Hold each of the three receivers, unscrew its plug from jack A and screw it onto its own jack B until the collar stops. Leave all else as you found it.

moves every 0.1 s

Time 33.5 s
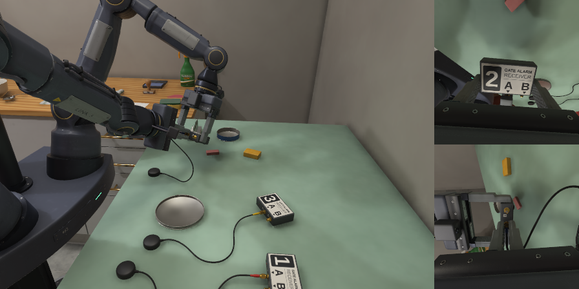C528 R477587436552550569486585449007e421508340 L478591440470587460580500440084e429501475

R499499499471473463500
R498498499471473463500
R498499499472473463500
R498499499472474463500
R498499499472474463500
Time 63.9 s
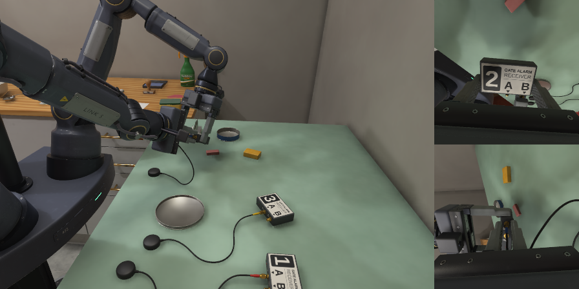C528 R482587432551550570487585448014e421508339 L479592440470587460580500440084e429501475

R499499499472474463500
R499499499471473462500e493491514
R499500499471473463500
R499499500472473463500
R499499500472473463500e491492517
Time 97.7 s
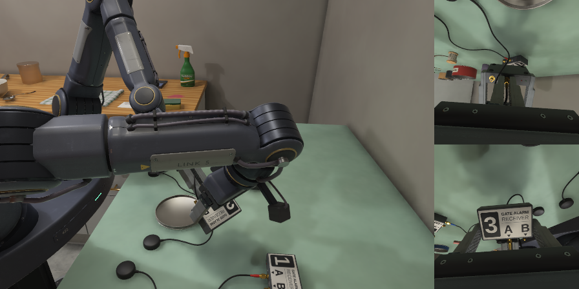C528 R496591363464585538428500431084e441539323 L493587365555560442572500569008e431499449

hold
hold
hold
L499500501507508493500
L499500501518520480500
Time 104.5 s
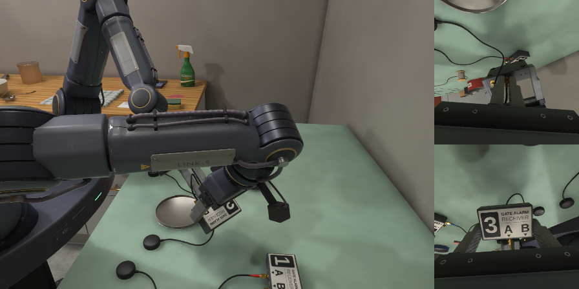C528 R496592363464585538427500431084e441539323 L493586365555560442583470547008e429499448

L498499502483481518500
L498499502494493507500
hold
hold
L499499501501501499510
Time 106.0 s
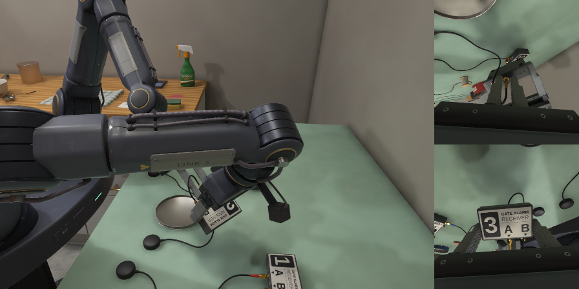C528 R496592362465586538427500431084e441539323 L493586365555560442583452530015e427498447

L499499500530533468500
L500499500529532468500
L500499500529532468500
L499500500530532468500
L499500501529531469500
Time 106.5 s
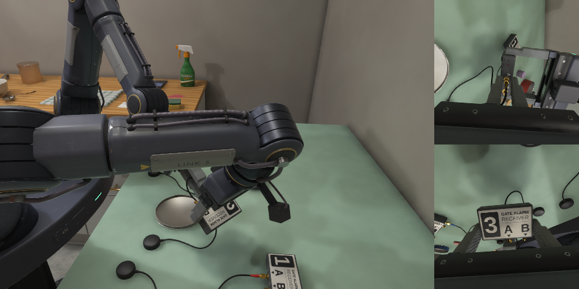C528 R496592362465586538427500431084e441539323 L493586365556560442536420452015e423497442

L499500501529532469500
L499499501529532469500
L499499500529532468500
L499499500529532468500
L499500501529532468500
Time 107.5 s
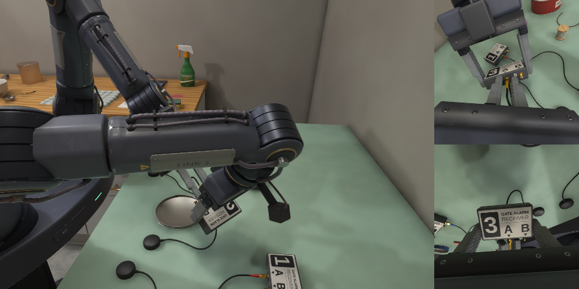C528 R496592362465586538427500431084e441539323 L493587365555560442417540461015e415497432

L499499500529532468500
L499499500529532469500
L499499500530532468500e483506475
L500500501529531468500
L499499501529532468500
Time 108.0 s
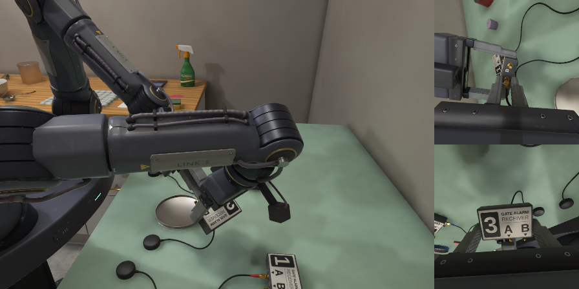C528 R496592362465586538427500431084e441539323 L493587365555560442449579533015e406499420

L499499501529532469500
L499499501527529471500e483513474
L499499501517518481500
L499499500506507492500
hold
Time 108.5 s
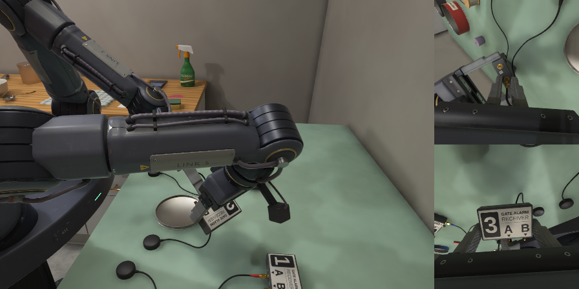C528 R496592362465586538427500431084e441539323 L493587365555560442502569572015e399504410

hold
hold
L499499502500500500485
hold
hold
hold
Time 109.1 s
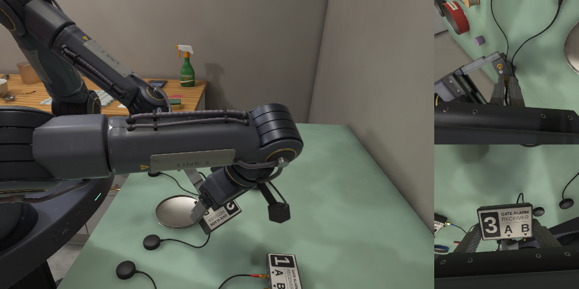C528 R496592362465586538427500431084e441539323 L493587365555560442502569572008e399504410

hold
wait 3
L499500501488486513500
L499499501475473527500
L499499501470468532500
L499499501470468532500e519491525
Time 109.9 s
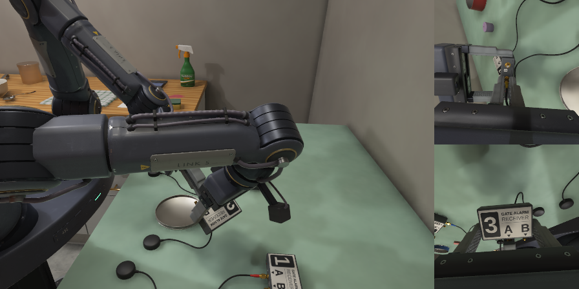C528 R497592362465586538427500431084e441539323 L493587365555560442460580544008e405500418

L499499501470468532500
L499499501470468532500
L499498501471468531500
L499499501470468532500
L499499501470468531500
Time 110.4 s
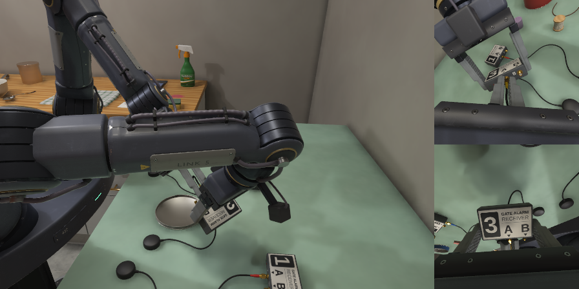C528 R497591362465586538427501431084e441539323 L493587365555560442417536458008e414497430

L499499501471468531500
L499498501471468531500
L499498501470468531500
L499499501470468531500
L499499501470468532500
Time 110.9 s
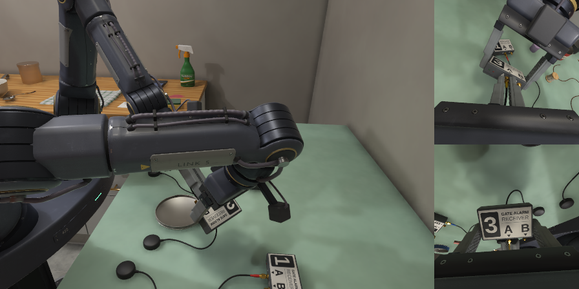C528 R497591363465585538427501431084e441539323 L493586365556560442452466419008e419497437

L499499502471468531500
L499498502471468531500
L499498502471468531500
L500499502471468531500
L499499501470467531500
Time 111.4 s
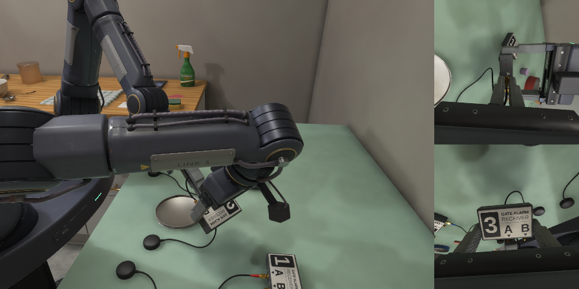C528 R496591363465585538427501431084e441539323 L493586365555560442532421448008e423497442

L499499502471468531500
L499499502471468531500
L499499502471468531500e507502506
L499499501470468532500
L499499501471468531500
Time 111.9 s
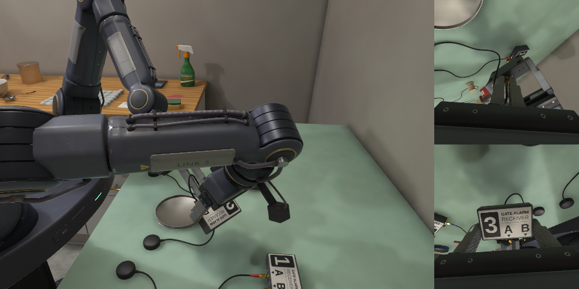C528 R496592363465585538427500431084e441539323 L493586365555560442583455533007e427498446

L499499502471467532500
L498499501473470530500
L499499501483481518500
L499499501494493506500
hold
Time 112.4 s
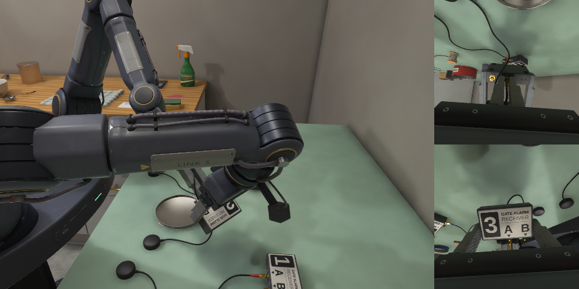C528 R496592363464585538427500431084e441539323 L493586365555560442573499569007e430499449

hold
L498500502500500500510
L498500502500500500507
hold
L498499501
hold
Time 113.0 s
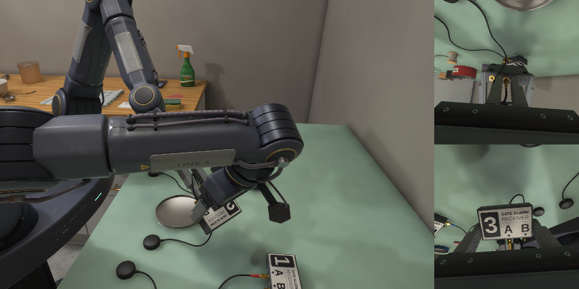C528 R496592362465586538427500431084e441539323 L493586365555560442572500569014e430499450

hold
L500499500507507493500
L500499500518520480500
L499499500526530471500
L499500501529532468500
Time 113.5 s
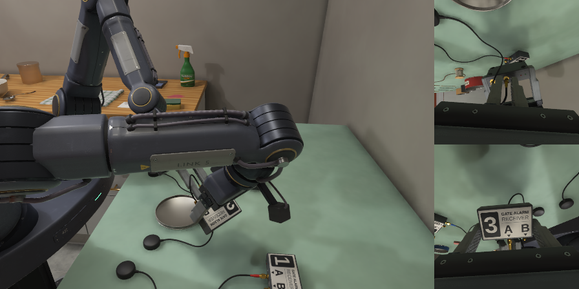C528 R496592362465586538427500431084e441539323 L493586365555560442583466544014e428498448

L499500501530532468500
L499500500529532469500
L499499500529532469500
L499499501529531469500
L499499500529532468500
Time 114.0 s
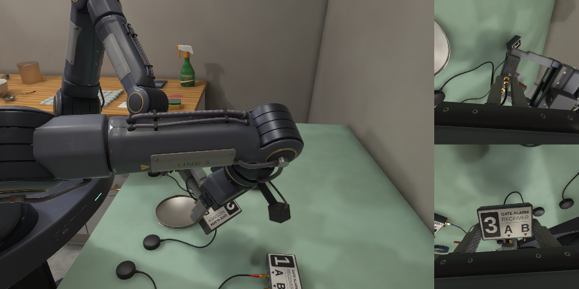C528 R496592362465586538427500431084e441539323 L493586365555560442550421466014e424497443

L499500500529532468500
L500500501530532468500
L499499501529532469500e492499489
L499499501529532468500
L499500500529531468500
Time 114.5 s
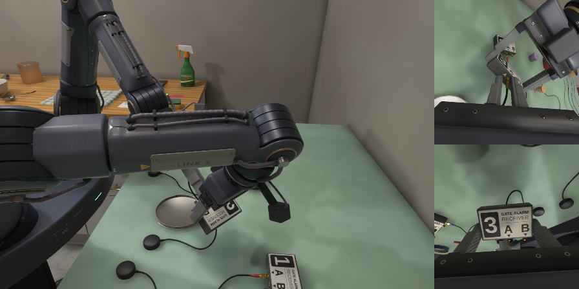C528 R496592362465586538427500431084e441539323 L493586365555559442470449419014e419496438

L499500500529531469500
L499499500530532468500
L500499501529532469500
L499499500529532469500
L499499501529532468500
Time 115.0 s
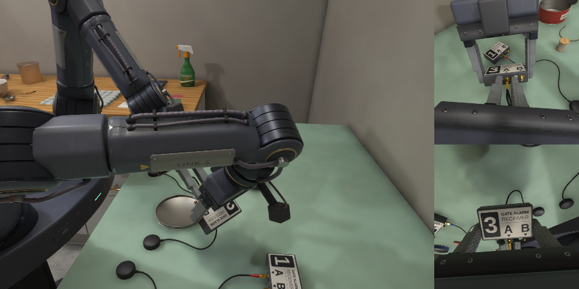C528 R496592362465586538427500431084e441539323 L493587365555560442418524448014e415497432

L499499500530532468500
L499500501529531468500
L499499501529532468500
L499499501530532468500
L500499501530532468500
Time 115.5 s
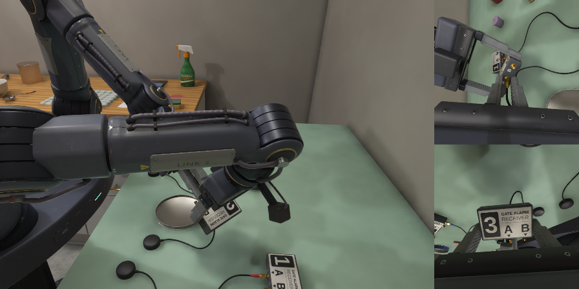C528 R496592362465586538427500431084e441539323 L493587365555560442436575517014e406499421

L499500500529532469500
L499499500529532468500
L499499501523525475500
L499499501512512487500
hold
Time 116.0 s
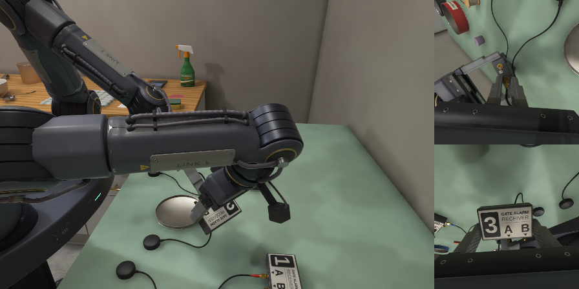C528 R496592362465586538427500431084e441539323 L493587365555560442501569572014e399504410

L500499501499500500500
hold
hold
L499500501500500500485
hold
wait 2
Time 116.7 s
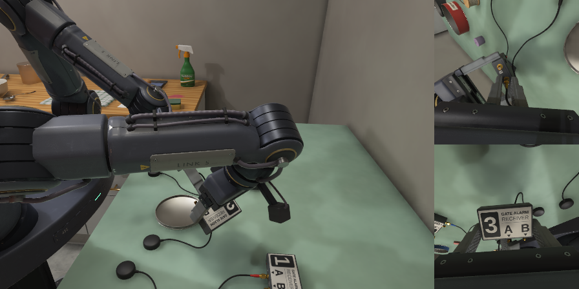C528 R496592362465586538427500431084e441539323 L493587365555560442502569572014e399504410

hold
hold
hold
hold
L499499501488486513500
L499499501475473526500e514490520
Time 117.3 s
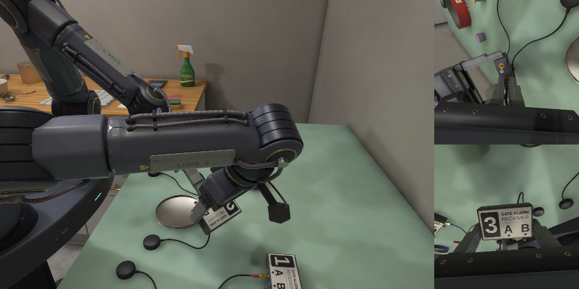C528 R496592362465586538427501431084e441539323 L493587365555560442483576563008e400503412

L499498502470467532500
L499498502470468532500
L499498501470468532500e519492525
L499499501470468532500
L499498501470467532500
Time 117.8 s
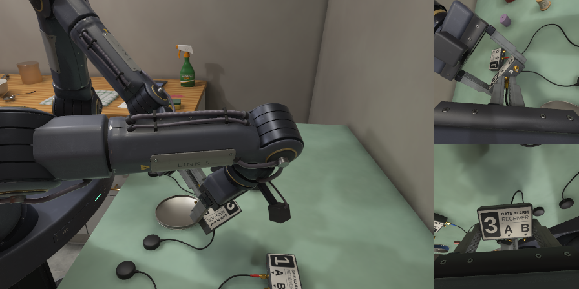C528 R496591362465585538427500431084e441539323 L493587365555560442425567498008e410498425

L499498502470467532500
L499498502470468531500
L499498501470468531500
L499498501470468531500
L499498502471468531500
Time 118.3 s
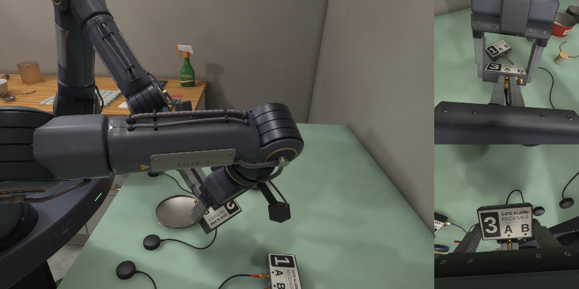C528 R496591363465585538427501431084e441539323 L493586365555560442434489426008e417497435

L499498502470468532500
L499498502471469531500
L499498502471468531500
L499498502470467531500
L499499502471468531500
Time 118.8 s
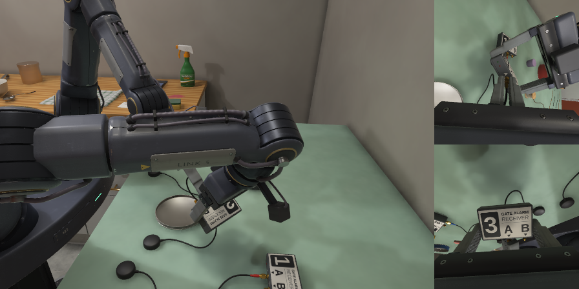C528 R496591363464585538427501431084e441539323 L493586365555560442507427432008e421497440

L499499502470467531500
L499499502471468531500
L499499502471468531500
L499499502471468531500
L499499502471468531500
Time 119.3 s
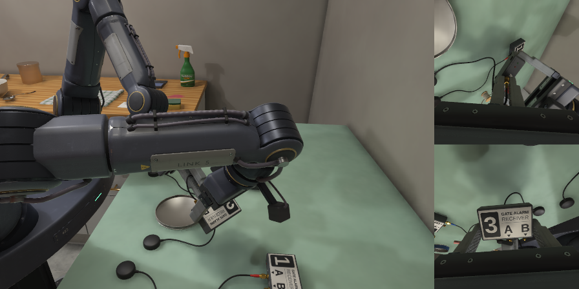C528 R496592363464585538427500431084e441539323 L493586365555560442574433501008e425498444

L499499502471468531500
L499499502471467532500
L498499502471467532500e507502506
L498499502472469530500
L498499502483481518500
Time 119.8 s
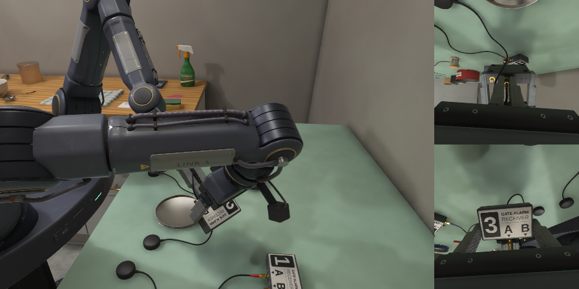C528 R496591363464585538428500431084e441539323 L493586365555560442574497567008e429499449

hold
L498499501
hold
L498499501500500499510
L498499502500500499507
hold
